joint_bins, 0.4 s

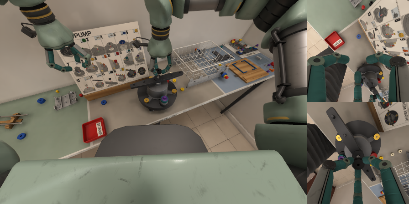R joints 112 18 -102 97 -100 100 -94, 474 -40 231, 0 0 -100, 75 -66 0, 25, tips 0 -19 146, 18 11 146, -18 10 146. L joints 116 53 -94 107 -114 126 30, 441 280 291, 0 -1 -100, 95 31 -1, 44, tips 0 30 132, 26 -15 132, -26 -15 132. Torso joints 397. Base. Camera 96 -1 557, 53 -2 -85, -4 -100 0

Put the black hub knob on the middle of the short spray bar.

126 128 127 128 127 127 129 18 128 128 128 128 128 128 128 128 128 128 128 128 128 128 128 128 78 128 128 128 128 128 128 128 128 128 128 128 128 128
